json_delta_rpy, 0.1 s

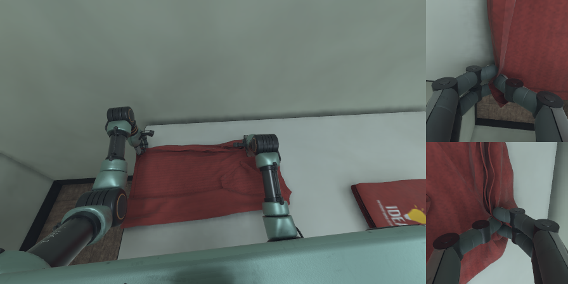R 551 -207 59, 55 0 -83, 83 -6 55, 0, tips 0 -3 141, 12 3 143, -12 6 144. L 593 279 34, 5 0 -100, -100 -1 -5, 0, tips 0 4 140, 12 -7 144, -12 -7 144. Base. Head -6 54. Camera 126 -7 710, 58 -6 -81, -10 -100 0

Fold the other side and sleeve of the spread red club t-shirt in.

{"right": {"position": {"x": 0.7, "y": -0.4, "z": -0.6}, "rotation": {"roll": 0.1, "pitch": -2.6, "yaw": 0.3}}}
